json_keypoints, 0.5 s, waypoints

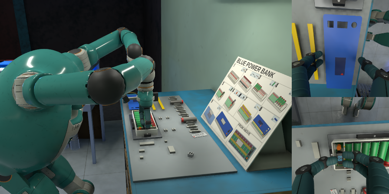R 438 -108 44, 1 -1 -100, -20 98 -1, 9, tips 0 -14 129, 12 12 131, -12 12 131. L 367 203 43, 0 0 -100, -98 -19 0, 90, tips 0 54 145, 12 -53 147, -12 -53 147. Base. Camera 512 -1047 481, -7 94 -32, 100 7 -2
{"right": {"points": [437.2, -107.4, 163.8, 440.9, -122.4, 43.9, 435.1, -93.9, 43.7], "thumb": [0.0, -14.4, 129.4], "index": [11.5, 11.8, 130.6], "middle": [-11.5, 11.8, 130.8]}, "left": {"points": [367.4, 202.7, 163.1, 313.5, 192.4, 43.1, 421.0, 213.3, 43.0], "thumb": [0.0, 53.9, 145.3], "index": [11.5, -52.8, 146.9], "middle": [-11.5, -52.5, 147.0]}, "base": [0.0, 0.0, 0.000]}

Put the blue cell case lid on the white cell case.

{"right": {"points": [437.3, -107.5, 160.6, 440.8, -121.8, 40.7, 435.3, -94.7, 40.5]}, "left": {"points": [367.4, 202.9, 159.2, 322.4, 194.3, 39.2, 412.3, 211.8, 39.2], "thumb": [0.0, 45.9, 145.3], "index": [11.5, -42.8, 146.9], "middle": [-11.5, -42.5, 147.0]}, "base": [0.0, -0.1, 0.000]}
